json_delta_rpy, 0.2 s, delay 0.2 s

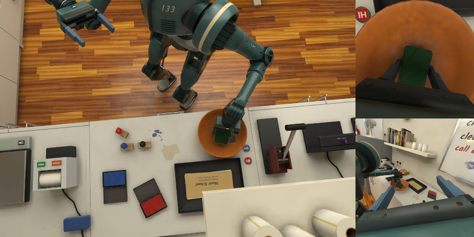R 339 -59 432, 7 100 -7, 91 -3 42, 110. L 243 479 31, 26 13 -96, 45 -89 0, 69. Camera 483 402 1080, -15 -13 -98, -64 77 0

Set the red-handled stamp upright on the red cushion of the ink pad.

{"left": {"grip": 0.69}}
